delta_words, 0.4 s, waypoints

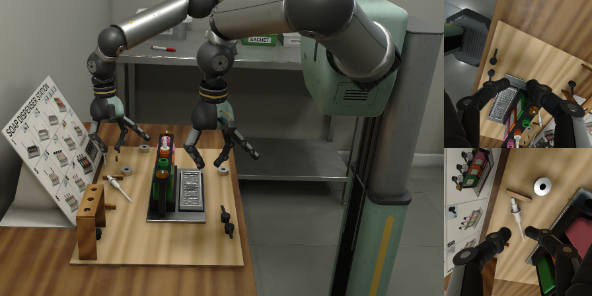R -280 637 1306, 9 99 -10, 87 -3 49, 18, tips 0 -19 145, 23 103 129, 0 17 147, -23 103 129. L 2 514 1004, -1 100 0, -93 -1 -38, 21, tips 0 20 145, 23 -102 129, 0 -19 147, -23 -103 129. Base. Camera 764, 3 43 90, 100 -6 0

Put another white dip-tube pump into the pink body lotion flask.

R left 3 down 89 near 8 ccw 1t500501500i500501500m500500501r500501499 L away 3 tipaway 0 open 1t500500500i500500500m500500500r500500500 B500500500
